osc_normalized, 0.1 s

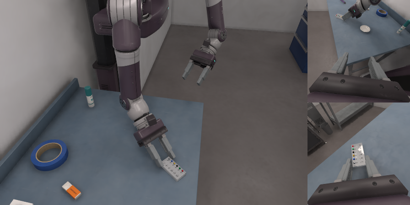R 260 -594 21, 61 -47 -64, -62 -78 -1, 39. L 308 -222 96, -36 -71 -60, -89 46 0, 62. Camera 324 -1043 622, -17 76 -63, 98 21 -1

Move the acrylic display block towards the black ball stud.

[0.000, 0.024, 0.031, 0.000, 0.000, 0.028, 0.37, 0.000, 0.000, 0.000, 0.000, 0.000, 0.000, -0.32]
